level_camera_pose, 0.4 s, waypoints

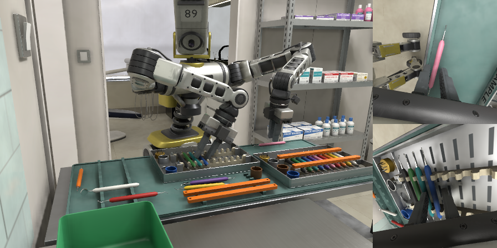R 51 337 848, -48 86 -16, 82 51 26, 26. L 322 329 1026, -4 99 13, 29 14 -95, 19. Base. Camera 370, 0 27 96, 100 0 0
R513584462452586484582551526026 L581582506496599513529514405019 B500500500

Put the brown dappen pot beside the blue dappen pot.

R513581462453587485582550527026
